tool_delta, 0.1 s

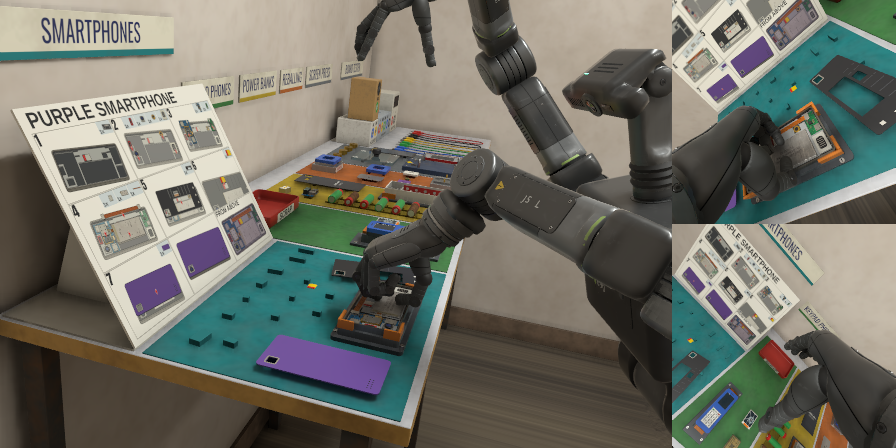R 107 45 1027, 0 100 0, -100 0 3, 96, tips 15 -12 123, 21 106 124, 4 106 125, -13 107 122, -28 104 102. L 107 366 735, 0 100 0, 97 0 -24, 8, tips 17 -31 106, 18 -63 108, 6 -43 74, -10 -40 67, -21 -39 60. Base. Camera 386, 3 32 95, 100 -9 0

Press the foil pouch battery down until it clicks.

R500500500 L500500509500500500499t500500500i500500500m500500500r500499500l500500500 B500500500
